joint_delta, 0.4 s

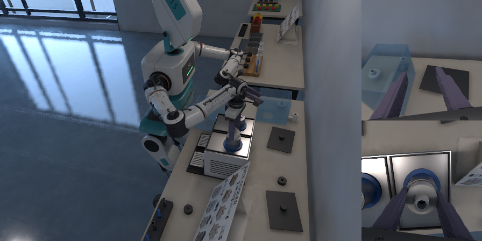R joints 97 54 -84 108 97 -99 67, 435 -248 987, 1 0 -100, -21 -98 0, 55. L joints 75 22 -88 121 20 -112 -80, 520 98 968, 82 23 -53, 27 -96 0, 55. Torso joints 340. Base. Camera 537 -1153 1809, -29 72 -63, 94 32 -6

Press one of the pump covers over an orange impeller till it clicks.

R505498505497509491501490 L501500501502501498500500 B500500500
